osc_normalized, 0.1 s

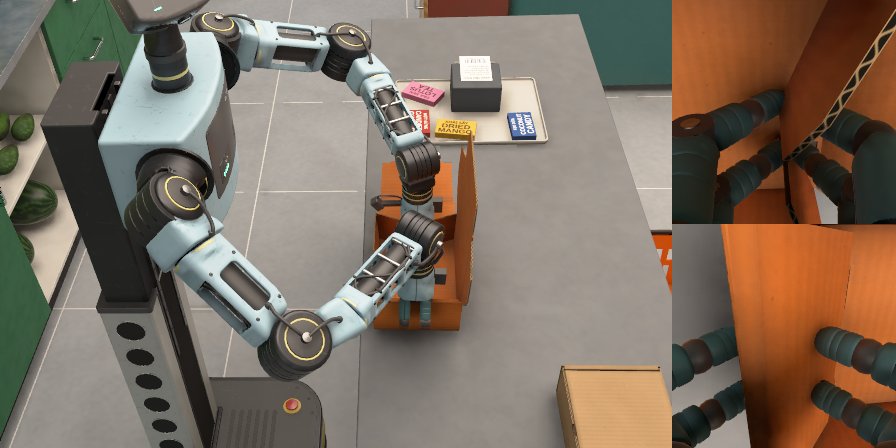R 445 -103 896, -3 11 -99, 3 99 10, 33, tips 19 -26 112, 19 23 111, -19 24 111, -19 -25 111. L 458 92 884, 1 5 -100, 2 100 5, 0, tips 17 7 130, 19 -6 130, -19 -3 129, -19 10 132. Base. Camera 405 -1112 2070, -7 73 -68, 100 4 -5

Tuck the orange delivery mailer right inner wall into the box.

[-0.008, -0.004, -0.045, -0.062, 0.020, -0.005, 0.43, 0.000, 0.000, 0.000, 0.000, 0.000, 0.000, 0.000, 0.000, 0.000, 0.000, 0.000, 0.000, 0.000, 0.000, 0.000, 0.000, 0.000, 0.000, 1.00, 0.000, 0.000, 0.000, 0.000, 0.000, 0.000, 0.000, 0.000, 0.000, 0.000, 0.000, 0.000, 0.000, 0.000, 0.000]
